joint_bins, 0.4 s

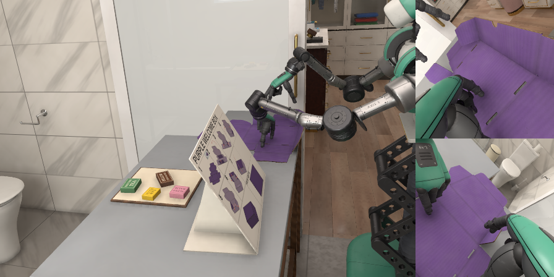R joints 48 23 -26 106 32 -99 20, 545 -132 119, -8 -2 -100, 97 24 -8, 96, tips 15 -13 123, 24 106 124, 6 106 126, -10 40 66, -22 39 60. L joints 65 16 -45 60 79 -86 -75, 573 59 18, 7 1 -100, 22 98 2, 55, tips 15 1 124, 15 -94 126, 6 -44 74, -10 -40 67, -21 -39 60. Torso joints 243. Base. Camera 299 1531 645, 32 -87 -38, -95 -31 -8

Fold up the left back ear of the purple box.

128 131 129 129 148 132 99 194 128 143 129 128 117 129 128 117 127 128 128 128 128 128 128 133 134 131 143 132 121 143 95 129 116 117 126 125 117 128 128 128 128 128 128 128 128 128 128 128 128 128
